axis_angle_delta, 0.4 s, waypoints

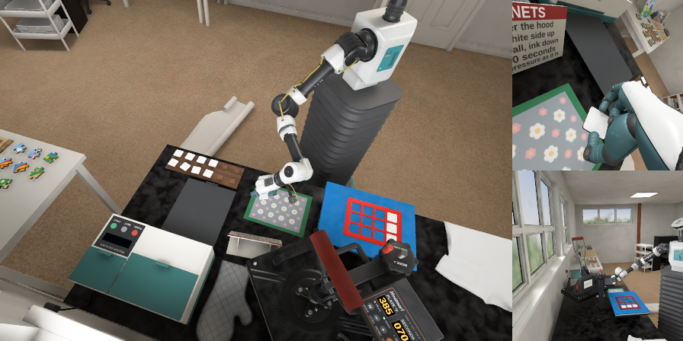R 266 -642 96, -15 5 -99, -30 -96 0, 22, tips 17 21 107, 17 71 108, 6 45 65, -10 41 58, -22 41 53. Base. Camera 754 -942 1124, -50 26 -83, 40 91 4

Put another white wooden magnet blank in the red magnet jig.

position: 11.0 10.0 3.2; rotation: 0.10 -0.10 0.99 17.9; gripper: 0.7; thumb: 0.0 0.4 -0.1; index: 0.0 -0.5 -0.2; middle: 0.0 0.0 0.0; ring: 0.0 0.0 0.0; little: 0.1 0.0 0.0
base: 0.0 0.0 0.0
